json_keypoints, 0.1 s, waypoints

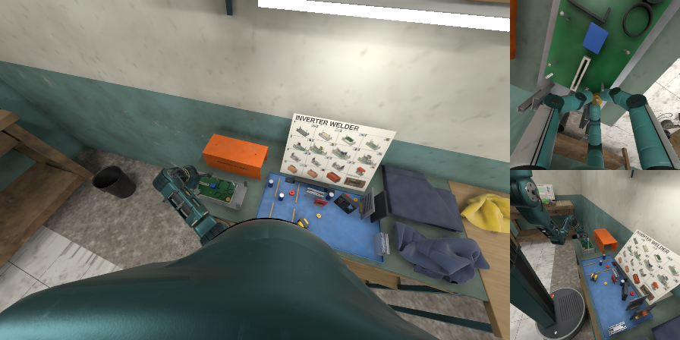R 395 361 40, 6 8 -100, -99 16 -5, 14, tips 0 -13 151, 15 9 152, -14 8 151. Base. Camera 97 13 764, 53 10 -84, 19 -98 0
{"arm": {"points": [387.5, 351.9, 159.6, 411.9, 358.3, 41.1, 378.7, 363.6, 39.3], "thumb": [0.0, -12.6, 150.8], "index": [14.8, 8.6, 152.2], "middle": [-13.6, 7.8, 151.3]}, "base": [0.0, 0.0, 0.000]}

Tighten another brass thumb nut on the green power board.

{"arm": {"points": [391.0, 350.0, 159.2, 414.4, 362.6, 40.8, 378.3, 360.4, 39.0], "thumb": [0.0, -14.6, 151.8], "index": [12.8, 7.6, 151.2], "middle": [-13.6, 7.8, 152.3]}, "base": [0.0, 0.0, 0.001]}
